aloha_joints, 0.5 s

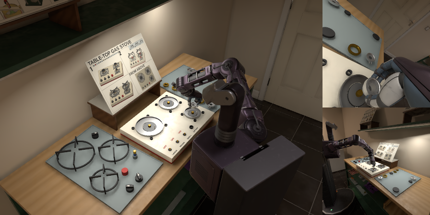R joints 114 30 -141 88 88 -81 139, 537 -275 920, 0 0 -100, 4 -100 0, 31, tips 12 17 105, 20 60 105, 5 60 106, -9 36 47, -18 35 43. Torso joints 635. Base. Camera -372 504 1873, 65 -41 -64, -53 -85 0
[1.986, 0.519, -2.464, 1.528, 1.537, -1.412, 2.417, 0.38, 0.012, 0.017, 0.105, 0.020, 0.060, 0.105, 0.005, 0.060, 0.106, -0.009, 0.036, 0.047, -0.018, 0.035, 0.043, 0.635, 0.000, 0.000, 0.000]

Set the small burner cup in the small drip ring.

[1.956, 0.432, -2.539, 1.403, 1.707, -1.408, 2.505, 0.20, 0.013, 0.033, 0.101, 0.019, 0.053, 0.104, 0.006, 0.053, 0.103, -0.009, 0.036, 0.047, -0.018, 0.035, 0.043, 0.636, 0.000, 0.000, 0.000]
